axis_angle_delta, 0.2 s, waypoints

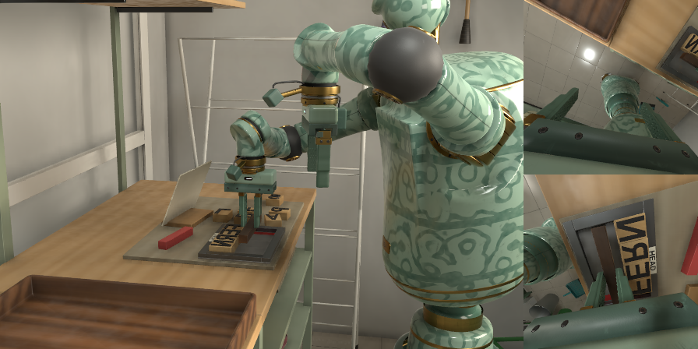R 440 -119 71, 0 -1 -100, 97 -24 0, 19. L 333 185 254, 0 0 -100, 0 -100 0, 110. Camera 485 1246 494, -5 -97 -22, -100 5 0

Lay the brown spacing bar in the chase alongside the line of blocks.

right position: -0.1 0.0 -0.2; gripper: 1.3
left position: 0.0 0.0 0.0
